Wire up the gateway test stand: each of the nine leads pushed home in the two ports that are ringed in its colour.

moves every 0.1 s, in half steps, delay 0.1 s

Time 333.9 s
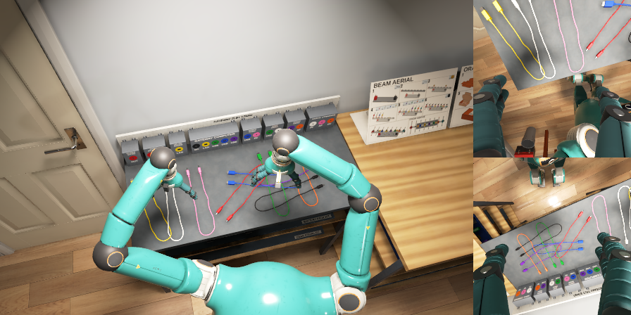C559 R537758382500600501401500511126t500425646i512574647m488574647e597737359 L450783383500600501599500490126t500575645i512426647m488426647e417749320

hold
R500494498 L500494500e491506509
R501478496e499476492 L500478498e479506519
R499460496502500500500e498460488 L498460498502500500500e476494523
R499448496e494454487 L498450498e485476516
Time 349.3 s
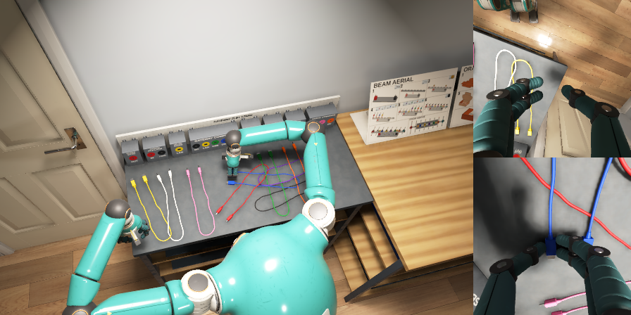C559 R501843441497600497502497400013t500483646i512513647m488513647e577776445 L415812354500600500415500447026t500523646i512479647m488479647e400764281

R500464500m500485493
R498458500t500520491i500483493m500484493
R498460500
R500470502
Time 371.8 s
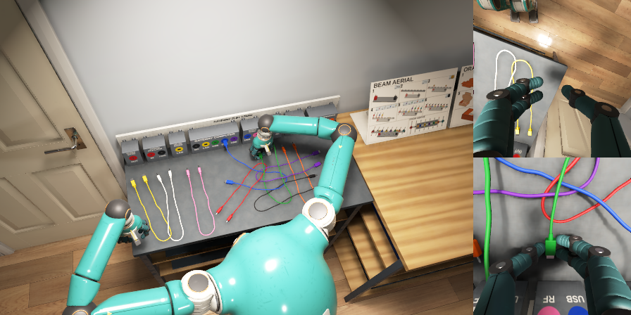C559 R533843463496600502406497467015t500482646i512514647m488512647e604771439 L415812354500600500415500447026t500523646i512479647m488479647e400763281

R496496497t500515493i500489495m500489495
R496480499t500521490i500483493m500484493
R498462500t500519491i500484493
R500458500t500519491i500483493m500484493
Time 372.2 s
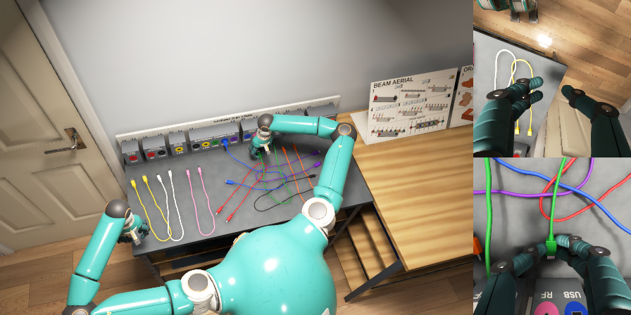C559 R532840463495600502406496467011t500484645i512513646m488511646e604771439 L415812354500600500415500447026t500523646i512479647m488479647e400763281

R500460500i500484493
R500470502
R500482500
R500490500
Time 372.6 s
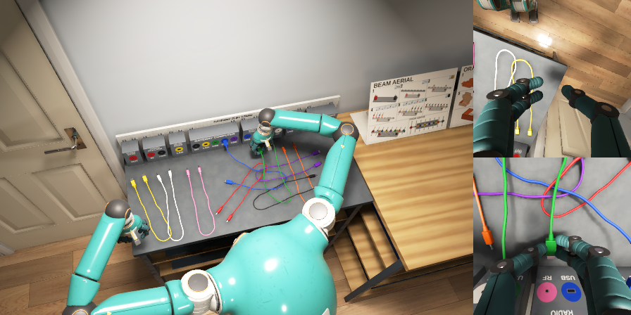C559 R532833463495600502406496467010t500484645i512512646m488511646e605768438 L415812354500600500415500447026t500523646i512479647m488479647e400763281

R500496500
hold
hold
R499492496
R496480489
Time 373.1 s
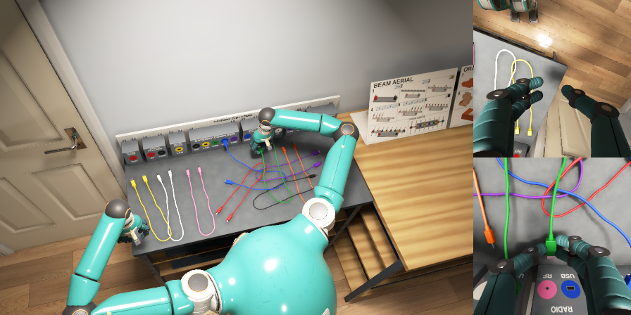C559 R532832463495600502406496467010t500484645i512512646m488511646e605768438 L415812354500600500415500447026t500523646i512479647m488479647e400763281

R489464482
R482454475502500500500e492476497
R461446468504502501500
R437446464504502501500
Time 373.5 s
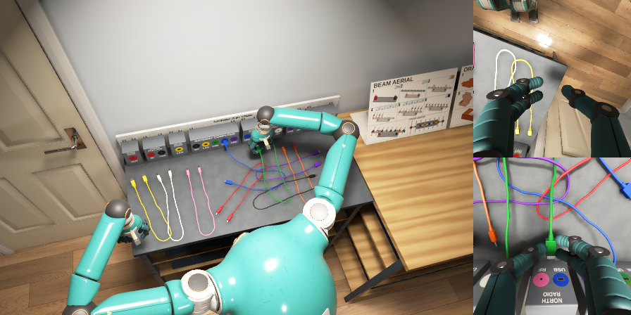C559 R529823458495600503406496467010t500484645i512512646m488511646e604765437 L415812354500600500415500447026t500523646i512479647m488479647e400763281

R414460470506502503500
R398480478506502503500
R391498487506502503500
R389512497508502503500e399500515
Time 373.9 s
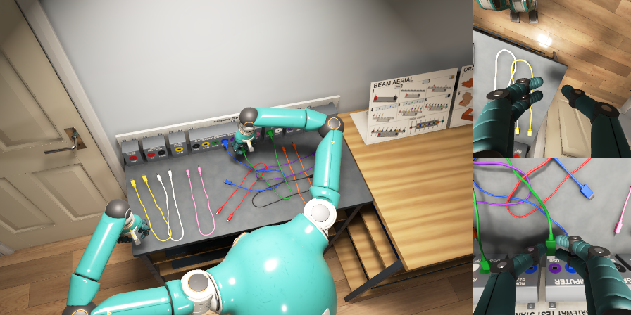C559 R510816452493600507405496468010t500484645i512512646m488511646e590762441 L415812354500600500415500447026t500523646i512479647m488479647e400763281

R403530511e412506507
R419542524506500503500
R442544534
R463542533504502503500
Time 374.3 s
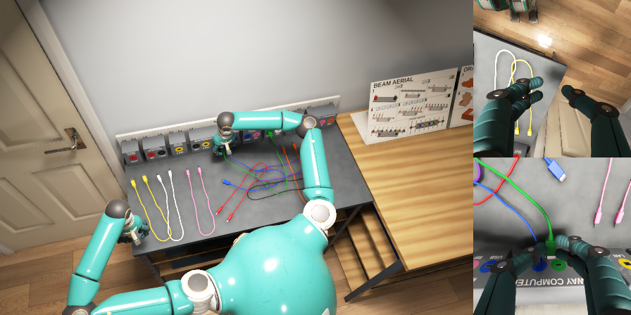C559 R489823455492599511405495469010t500484645i512512646m488511646e570764443 L415812354500600500415500447026t500523646i512479647m488479647e400764282

R478532525
R487520516
R495510509
hold
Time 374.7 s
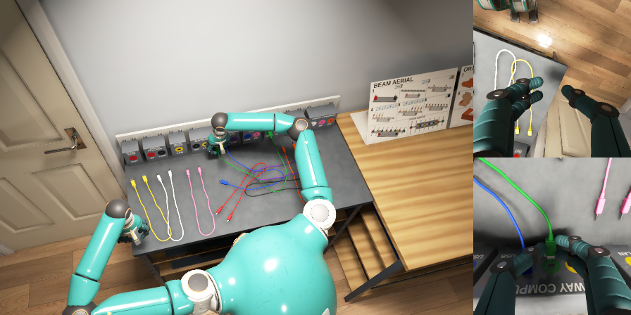C559 R485829460491599512405495470010t500484645i512512646m488511646e564769443 L415812354500600500415500447026t500523646i512479647m488479647e400764281

hold
hold
R499500504
R496500510502500502500
R496500512
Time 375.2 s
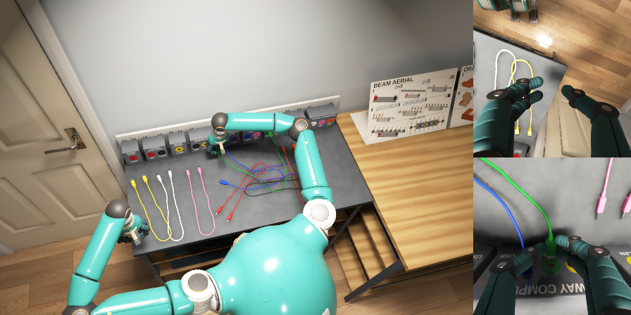C559 R485829461491599512405495469010t500484645i512512646m488511646e563769443 L415812354500600500415500447026t500523646i512479647m488479647e400764281

R496498512
R496500512
R496500512
R496500512
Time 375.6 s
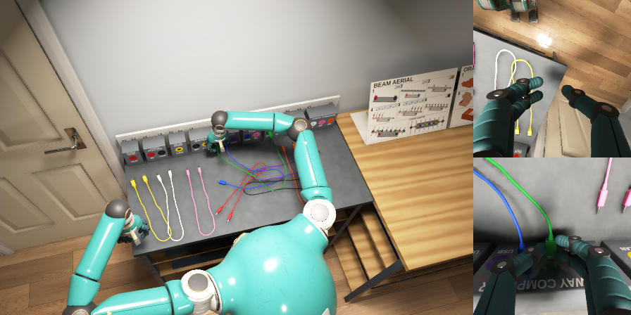C559 R484829463490599513405494469010t500484645i512512646m488511646e563769443 L415812354500600500415500447026t500523646i512479647m488479647e400764281

R496500514
R498500514
R498498514
hold
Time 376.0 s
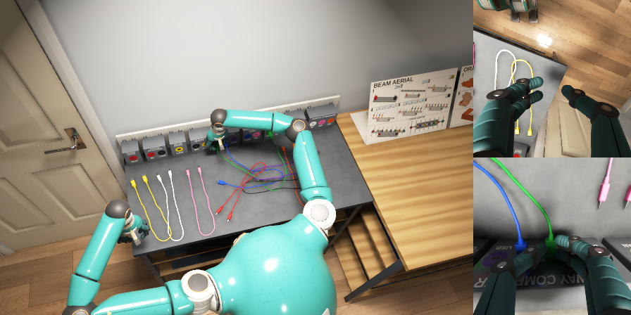C559 R483829466490599512405494469010t500484645i512512646m488511646e562770443 L415812354500600500415500447026t500523646i512479647m488479647e400764281

hold
R499500504t500514494i500488495m500488495
R500500500t500505498i500496498m500496498
Rt500499500i500501500m500501500
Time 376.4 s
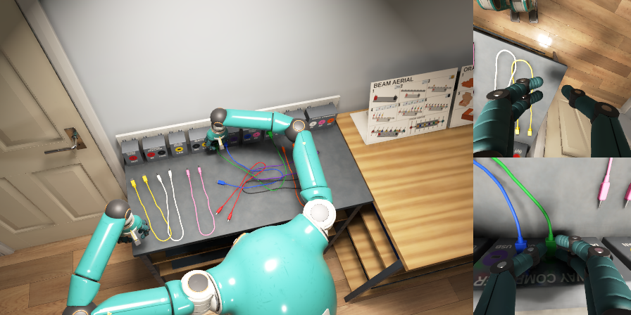C559 R483829466490599512405494469011t500484645i512512646m488511646e561770443 L415812354500600500415500447026t500523646i512479647m488479647e400764281

R500500500498500500500t500498500i500502500m500502500
R504502499489496494500t500497500i500503500m500503500
R505504495481492489500
R503504494485492492500i500502500m500502500
